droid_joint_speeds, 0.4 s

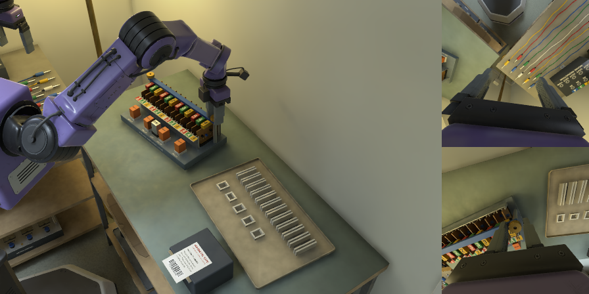R joints 141 31 -1 89 -14 -59 -131, 523 -418 134, 0 0 -100, -58 -82 0, 33. L joints 137 53 56 114 85 102 -160, 443 217 266, 0 0 -100, 0 100 0, 94. Torso joints 746. Base. Camera -435 -858 1018, 66 29 -69, 40 -91 0

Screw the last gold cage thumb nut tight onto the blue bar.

[0.01, 0.03, 0.02, 0.01, -0.04, -0.02, -0.04, 0.77, 0.00, 0.00, 0.00, 0.00, 0.00, 0.00, 0.00, 0.00, -0.002, 0.000, 0.000, 0.000]
